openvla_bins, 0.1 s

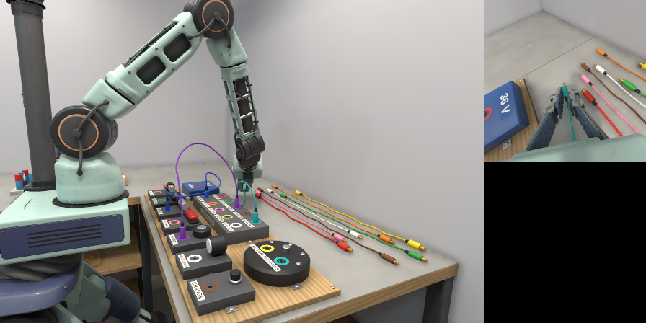R 9 94 1069, -5 50 86, 100 0 6, 11. Base. Camera 309, 1 -99 -17

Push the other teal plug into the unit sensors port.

129 110 116 129 123 122 0 128 128 128
